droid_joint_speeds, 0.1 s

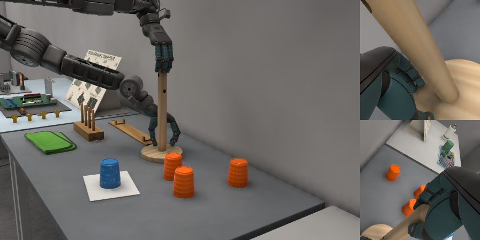R joints 86 -2 -87 45 61 -115 139, 641 -78 1098, 5 2 -100, -13 -99 -3, 22, tips 17 30 124, 22 66 125, 4 67 125, -13 60 122. L joints 54 0 -71 38 50 -34 14, 667 -48 833, -2 -10 -99, -88 47 -3, 43, tips 15 -18 124, 21 -76 126, 4 -75 125, -13 -76 122. Torso joints 454. Base. Camera 7 -1094 1262, 55 79 -27, 82 -56 2

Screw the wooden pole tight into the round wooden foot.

[0.11, 0.17, -0.20, 0.36, 0.16, 0.13, -0.17, 0.73, 0.004, -0.023, 0.001, 0.002, 0.025, 0.002, -0.002, 0.022, 0.001, 0.000, 0.027, 0.000, 0.00, 0.02, 0.00, 0.05, -0.02, -0.03, 0.04, 0.44, 0.000, 0.000, 0.000, 0.000, 0.000, 0.000, 0.009, -0.010, -0.003, 0.000, 0.000, 0.000, -0.009, 0.000, 0.000, 0.00]
